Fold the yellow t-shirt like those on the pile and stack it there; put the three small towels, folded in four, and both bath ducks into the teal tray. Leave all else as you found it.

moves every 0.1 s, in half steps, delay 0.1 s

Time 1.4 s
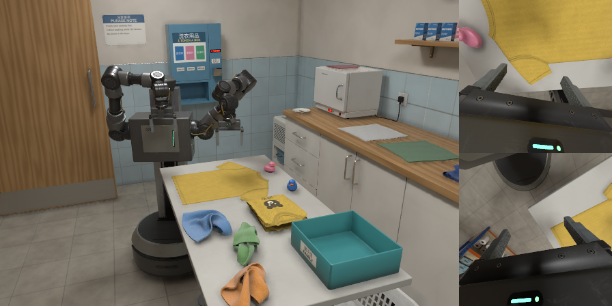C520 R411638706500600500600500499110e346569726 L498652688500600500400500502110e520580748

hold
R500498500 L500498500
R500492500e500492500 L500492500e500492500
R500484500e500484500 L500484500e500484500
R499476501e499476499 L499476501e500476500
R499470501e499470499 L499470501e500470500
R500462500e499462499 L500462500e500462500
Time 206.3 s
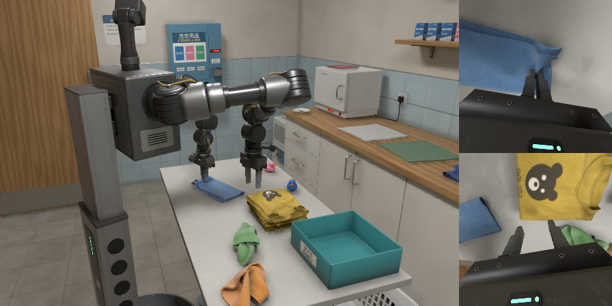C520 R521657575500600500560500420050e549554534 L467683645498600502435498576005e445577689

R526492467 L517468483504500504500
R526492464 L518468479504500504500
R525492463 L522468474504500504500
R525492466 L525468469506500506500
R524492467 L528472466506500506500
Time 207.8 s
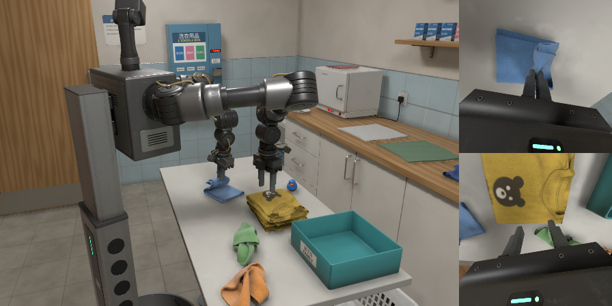C520 R533653560500600500560500420050e550552511 L487672622488598514436481575004e467571656

L521528476504500504500
L518528479504500504500
L514528483506500503500
L510526487
L508524491504500501500
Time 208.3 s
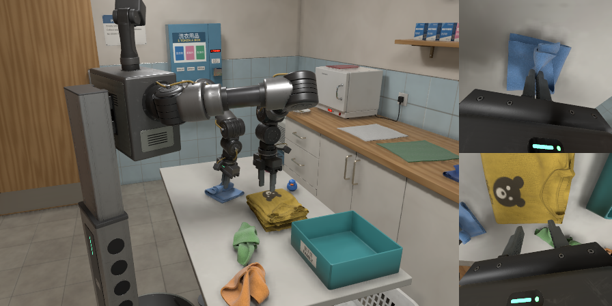C520 R533653560500600500560500420050e550552511 L491679617485597518437477574004e470576644

L506522494503500503500
L504518493
L503514497501500501500
hold
L500504500
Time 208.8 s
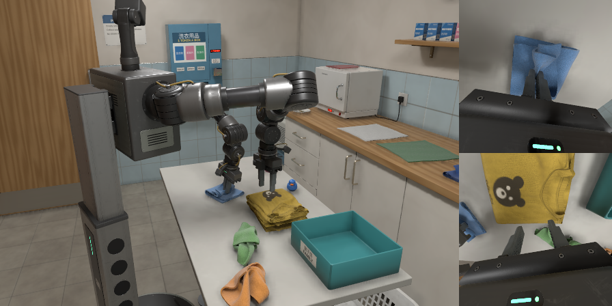C520 R533653560500600500560500420050e550552511 L493683615483597520437474573004e471580638

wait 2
L503502497497500497510
L506502491493500493517
L510500490490500490500
L510498490489500489514
L510498490489500489500
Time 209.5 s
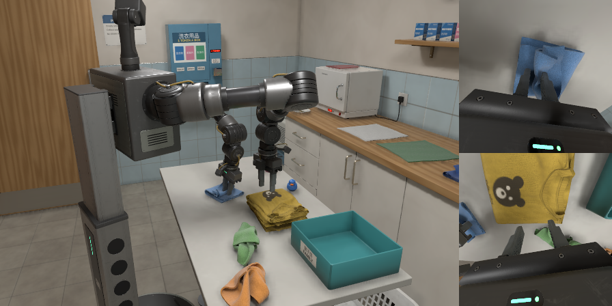C520 R533654560500600500560500420050e550552511 L494684614487598516436479574021e470581640

L508498489489500489511e491506535
L510498490489500492500e489508534
L508498489489500492500
L513498487487500490500
L514500483486500489500
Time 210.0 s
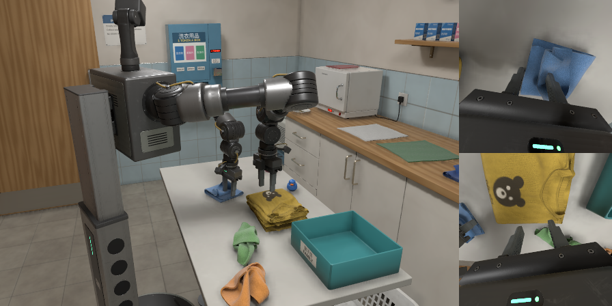C520 R533653560500600500560500420050e550552511 L496683611495600507435491576044e469581647

L515500481486500489500
L515500481486500489500
L517500480486500489500
L517500480486500489500
L515500481486500489500
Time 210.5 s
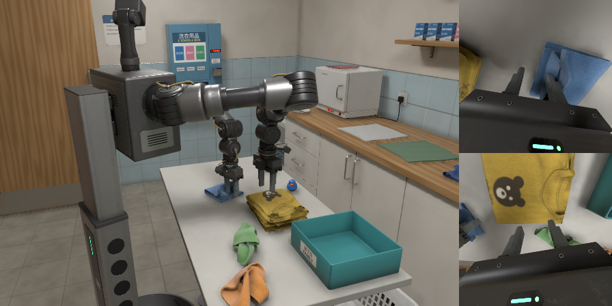C520 R533653560500600500560500420050e550552511 L500683607504600495435506576044e467583653

L514498483486500489500
L508488489
L504478496
L501464501
L499458501501500501500
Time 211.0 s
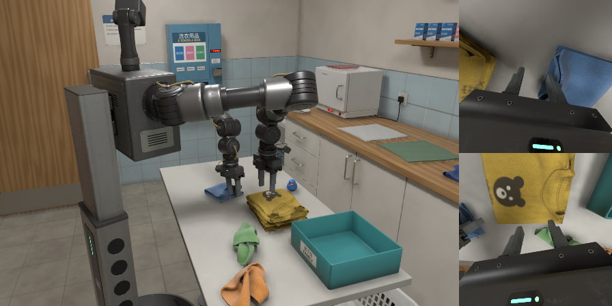C520 R533653560500600500560500420050e550552511 L502681604510599487436517575044e465583657

L496454504503500503500
L492454509504500504500
L481454523506500506500
L471450536509500506500
L461454551510500507500
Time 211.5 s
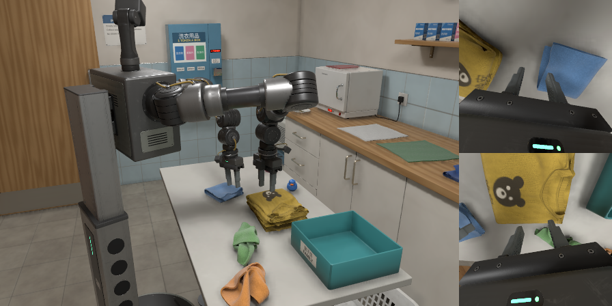C520 R533654560500600500560500420050e550552511 L501670605508599489436513575044e465575659

R499500501 L454458559510500507500e486454537
L450468563509498508500e481460543
L451476562507498507500
L453486560506496506500
L454490559503494503500
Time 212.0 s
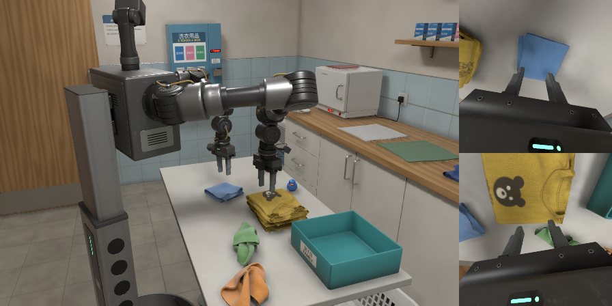C520 R533654560500600500560500420050e550552511 L490661619503600497434504575044e461566669

L456492557503492503500
L457494556503492503500
L460494553503494503500
L461496551501494501500
L467496546501494501500
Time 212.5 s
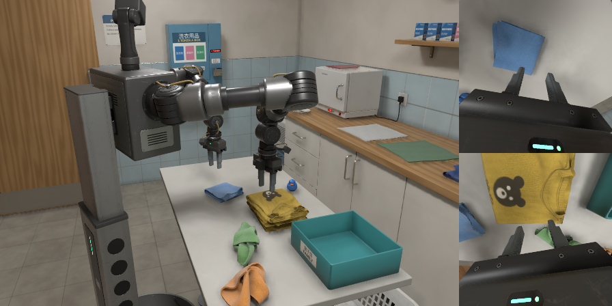C520 R533654560500600500560500420050e550552511 L480659633501600499430501572044e453563681

L469498540
L475500531501496501500e478492526
L481500526e482492519
L489500514
hold
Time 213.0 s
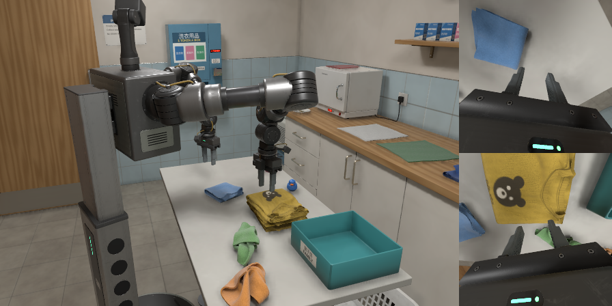C520 R533654560500600500560500420050e550553511 L473659642501600500427500569044e447562689

hold
hold
R494500509 L497500503500498500500
R485500519 L494498506500496500500
R478500531501498501500 L492498511500496500500
R471500539e501498545 L490498516500494500500
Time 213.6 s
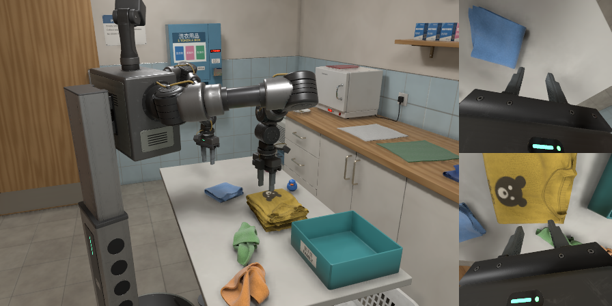C520 R532654561500600500560500420050e550553513 L472659643500600500427500568044e445562690

R467502546501498501500e501496554 L488498519500492500500
R464502551503498500497 L483498520500492500500
R460504556504498501500 L482498521500492500500
R457504559503498503500 L481498523500490500500
R456506563503498503497 L481496526500488500500
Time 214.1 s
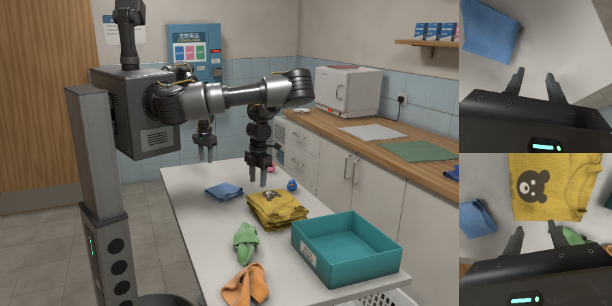C520 R524654573499600502561502421049e550553526 L469658648500600500423500564044e442561694

R456506563503496503500 L481496526500488500500
R456508563e486508572 L481498529500490500500
R456508563504498501500e484508568 L481498529500490500500
R454512561504498501500e483510567 L478496529500488500500
R457514559504496504497 L479496527500488500500
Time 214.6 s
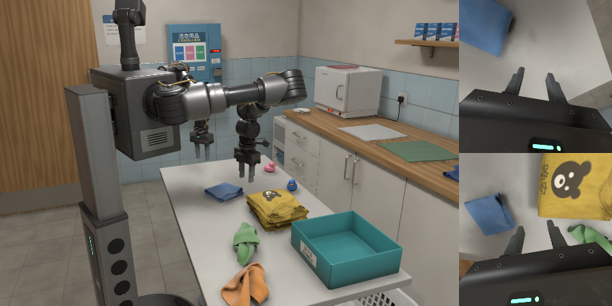C520 R513656588497600504563505422046e547555544 L464658654500600500417500556044e435561699

R461520554503496503497 L479496527500488500500
R463526553503498503500 L481498526499488501500
R465536547 L481498526499490501500
R467544546503500503500 L481498523500490500500
R471550539 L481496523500490500500
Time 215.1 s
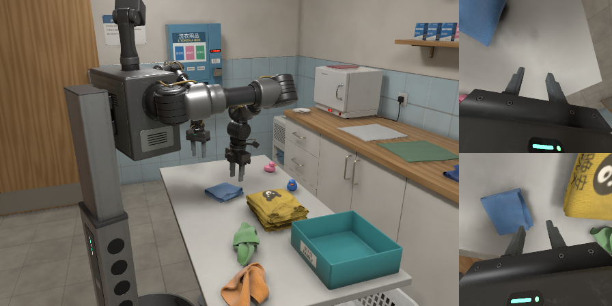C520 R504661601495600506564508424043e543561558 L459657661500600500412500548044e427561704

R475550534503498500500 L483496520500492500500
R478546529503498500500 L486498517500492500500
R481540526 L488500516501494501500
R485534519501500501500 L490500513501494501500
R489526514 L493498510500496500500
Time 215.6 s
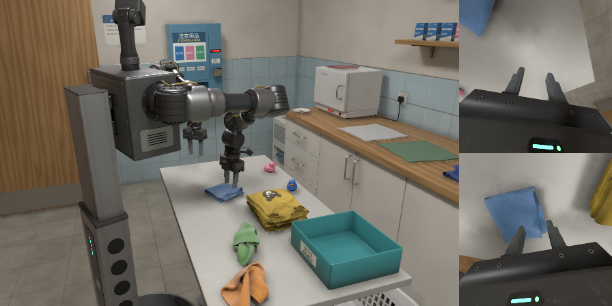C520 R498673609494600507565510424043e538572566 L456656666500600500409500541044e421560708

R494516509
hold
hold
hold
R500504497e500500500 L500500500
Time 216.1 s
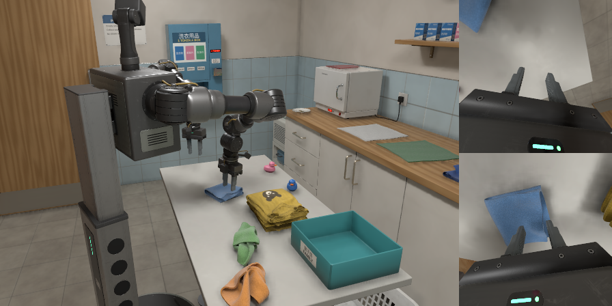C520 R496677612493599508565510424043e536575568 L455656667500600500408500540044e420560708

R499510499e499504501
R497518500e497510503
R497524503e496514504
R499526501 Le503494497
R499528501
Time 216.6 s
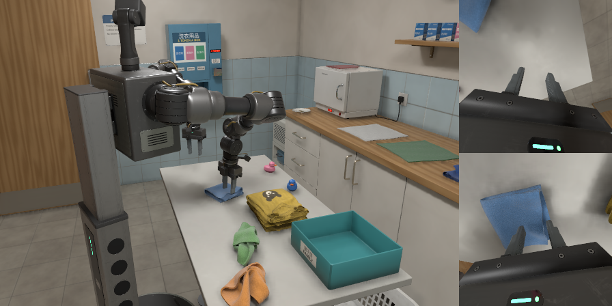C520 R496680612493599508565510424043e536577569 L455656667500600500408500540044e420560708

R497528500
R497524500
R497522500
R497516500
R499510501501500501500
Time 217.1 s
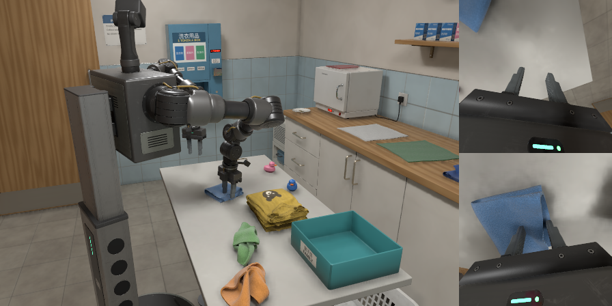C520 R495686612493599508565510424043e534582569 L455656667500600500408500540044e420559708

R497508503503500503495
R496508504
R494508506503500503490
hold
R496508501503500503497
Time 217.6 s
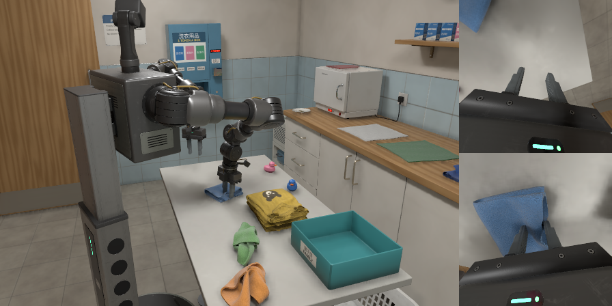C520 R495686613492599510564513425033e535583569 L455656667500600500408500540044e420559708

R494508503503500503500
R496508504504500504494
R496508504
R497506503504500504496
R496508504504500504500
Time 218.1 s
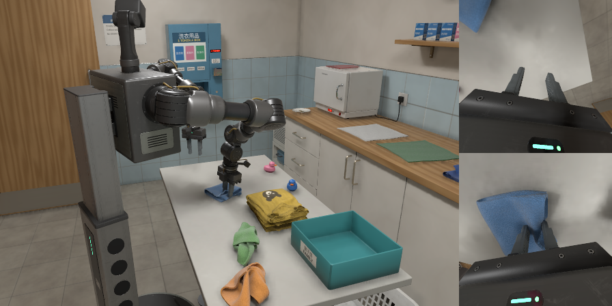C520 R494686613490599512564516425026e536583567 L455656667500600500408500540044e420559708

R496508504506500506495
R496506504506500506500
R496506504507500507493
hold
R497508500501500501492
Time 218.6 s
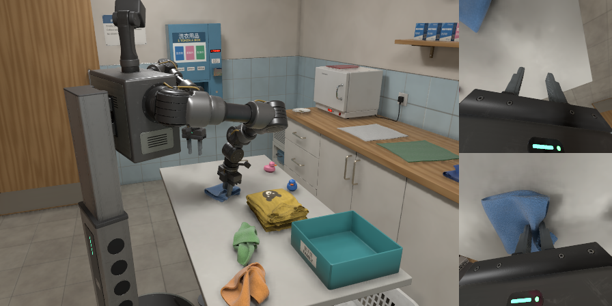C520 R493686615485597518563523426017e537585563 L455656667500600500408500540044e420559708

R497508500500500500492
R499508499500500500493
R500508500499500501493
R500508500499500501493
hold
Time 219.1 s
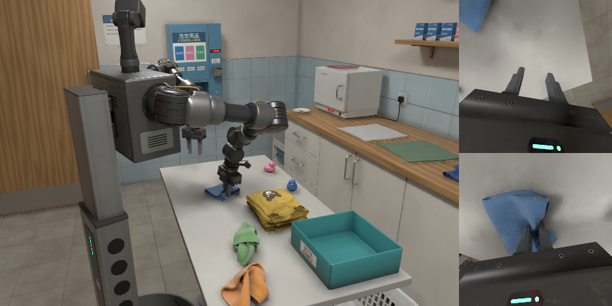C520 R493686615485597518563524426014e538585563 L455656667500600500408500540044e420559708

hold
R497498500499500499500
R499486501497500497500
R497472503496500496500
R497460506497500494500
R497448506497500494500
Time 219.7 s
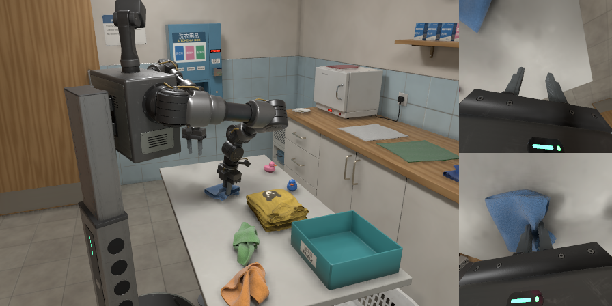C520 R493684615486598517564522426014e537583564 L455656667500600500408500540044e420559708

R499440504496500493500
R501436501494502494500
R504432499493504496500
R508430497493504496500
R511428494493504496500e499432507 Le500498500
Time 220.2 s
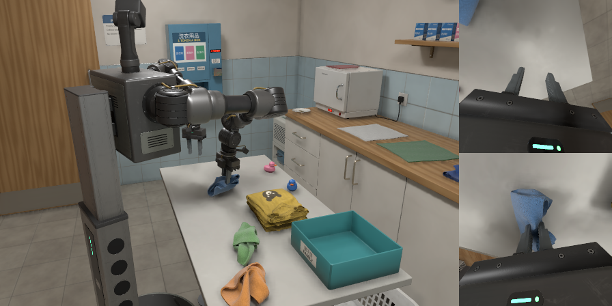C520 R493669616490599513563516424013e537572568 L455656667500600500408500540044e420559708

R514430494494504497500e501432499
R518432493494504497500
R521434493494504497500
R524440490494504497500
R524446490494504497500
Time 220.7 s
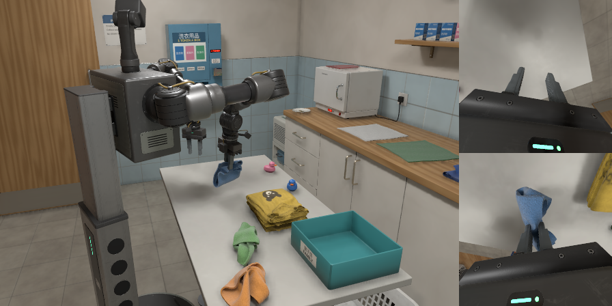C520 R497653614494599509561511422013e537556567 L455656667500600500408500540044e420559708

R522454488
R517462491497502497500
R513472493497502497500
R507484496
hold
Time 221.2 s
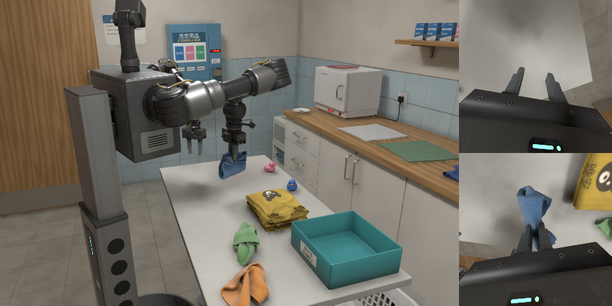C520 R501642612496600506560508420013e538548563 L455656667500600500408500540044e420559708

hold
hold
hold
hold
hold
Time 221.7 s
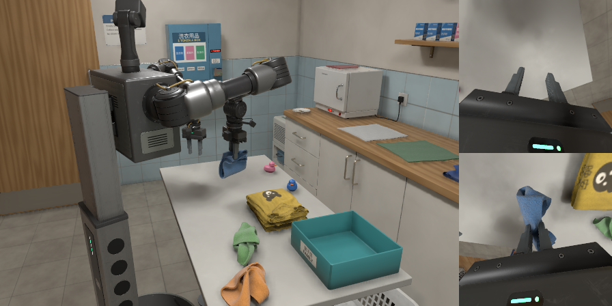C520 R502641612496600506560507420013e538547563 L455656667500600500408500540044e420559708

hold
R507498490500502500500
R514496480
R522492469500504500500
R526492464
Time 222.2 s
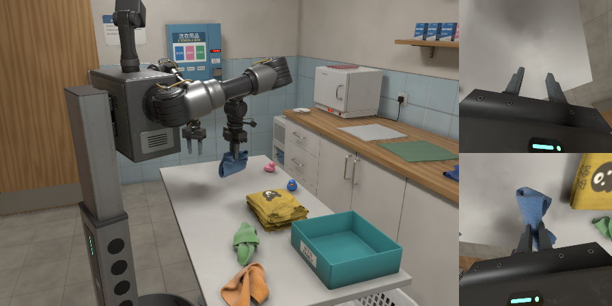C520 R503641610496600506559507420013e539547561 L455656667500600500408500540044e420559708

R532490459500504500500
R536488451503504500500
R540486444503506500500e524486426
R544486440503506500500e523484419
R547488434501506501500
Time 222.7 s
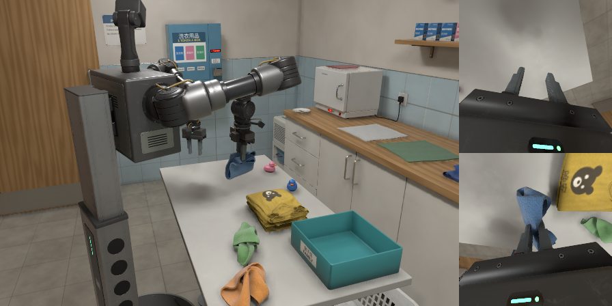C520 R511638600496600508557509418013e544545548 L455656667500600500408500540044e420559708

R550488431501508501500
R553488429503508500500
R555490426503508500500
R558494423503508500500
R561496420503508500500e500504388
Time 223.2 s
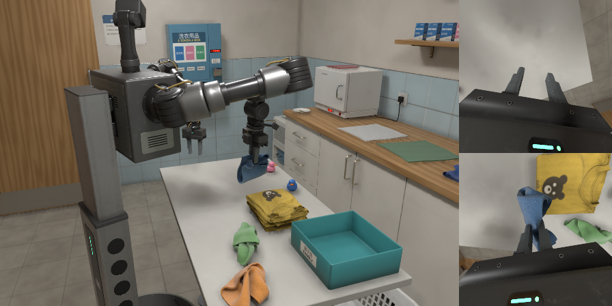C520 R523635583496599511552511415013e549544524 L455656667500600500408500540044e420559708

R564498417503510500500e494504383
R562498416503510503500
R562498416503510503500
R564500417503510503500
R568500416504510501500
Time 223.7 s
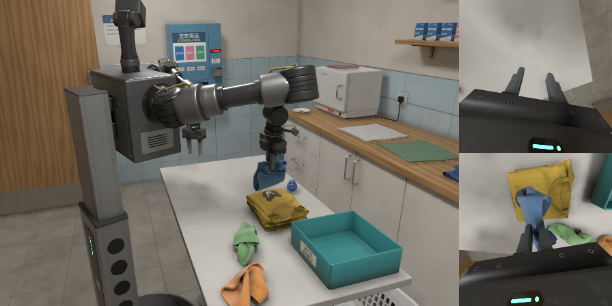C520 R538635563495599513546514412013e547546496 L455656667500600500408500540044e420559708

R565500416506510503500
R564500417504510501500e468516418
R561500420503510503500e469512431
R560500421503510503500
R558500423503508503500
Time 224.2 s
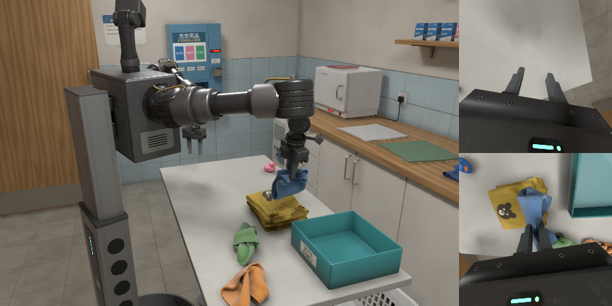C520 R553635543494598518539518410013e539551474 L455656667500600500408500540044e420559708

R555502426506508503500
R551504430506506503500
R547508434507506504500
R543512439507506504500
R537516444507506504500
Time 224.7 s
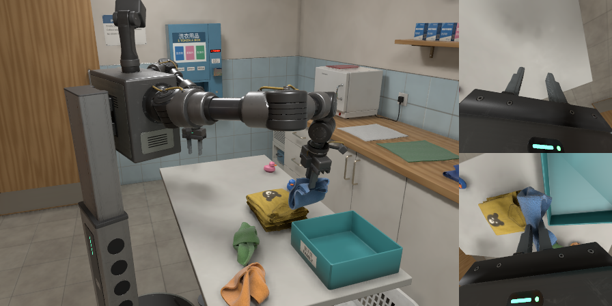C520 R566636525493597522533524409013e533556464 L455656667500600500408500540044e420559708

R535518447506504503500
R530518454504504501500
R526516461504504501500
R521512467504502501500
R517508474504502501500
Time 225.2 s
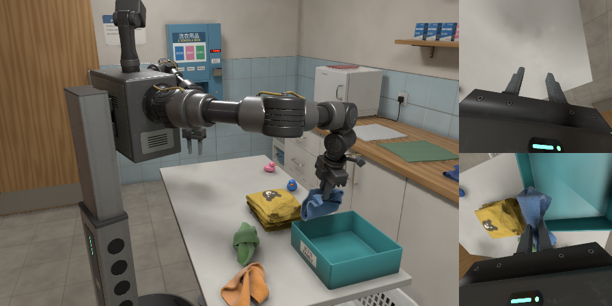C520 R575640512491596527530529409013e531559461 L455656667500600500408500540044e420559708

R510504484
hold
hold
hold
hold
